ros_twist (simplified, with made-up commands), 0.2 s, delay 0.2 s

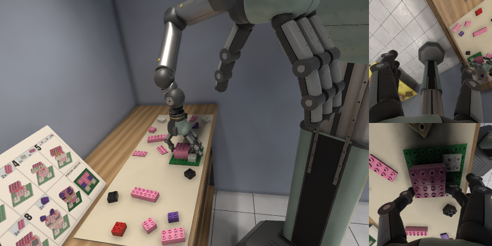R 286 -413 51, 0 0 -100, -62 78 0, 56, tips 0 -40 144, 23 78 145, 0 34 145, -23 85 143. L 439 52 452, 0 0 -100, 0 -100 0, 126, tips 0 76 145, 23 -74 147, 0 -74 147, -23 -74 147. Base. Camera 673 204 555, -50 -73 -46, -79 60 -11

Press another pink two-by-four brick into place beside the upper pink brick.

right_twist: {linear: {x: -0.003, y: -0.001, z: 0.023}, angular: {x: 0.00, y: 0.00, z: 0.00}}
right_gripper: {position: 0.058}
right_thumb: {thumb_x: 0.000, thumb_y: 0.000, thumb_z: 0.000}
right_index: {index_x: 0.000, index_y: 0.000, index_z: 0.000}
right_middle: {middle_x: 0.000, middle_y: 0.006, middle_z: 0.001}
right_ring: {ring_x: 0.000, ring_y: -0.010, ring_z: 0.008}
left_twist: {linear: {x: 0.000, y: -0.002, z: 0.000}, angular: {x: 0.00, y: 0.00, z: 0.00}}
left_gripper: {position: 0.126}
left_thumb: {thumb_x: 0.000, thumb_y: 0.000, thumb_z: 0.000}
left_index: {index_x: 0.000, index_y: 0.000, index_z: 0.000}
left_middle: {middle_x: 0.000, middle_y: 0.000, middle_z: 0.000}
left_ring: {ring_x: 0.000, ring_y: 0.000, ring_z: 0.000}
cmd_vel: {linear: {x: 0.000, y: 0.000}, angular: {z: 0.00}}
